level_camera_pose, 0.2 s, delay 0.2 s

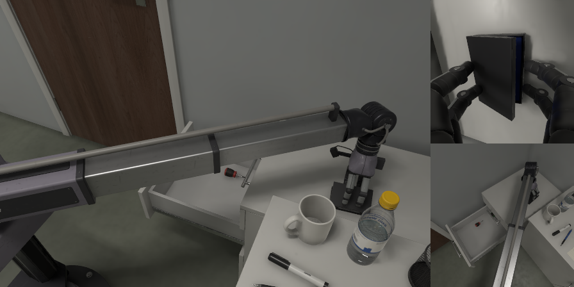R 368 850 611, -9 96 -25, 33 27 91, 64, tips 18 -44 147, 18 37 147, -18 37 147, -18 -37 147. Camera 1485, -3 71 70, 100 4 0
R592713403491596475533527591064t500500500i500500500m500500500r500500500

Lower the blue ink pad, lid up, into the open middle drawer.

R591714401495599486534514593108t500486500i500516500m500517500r500484500
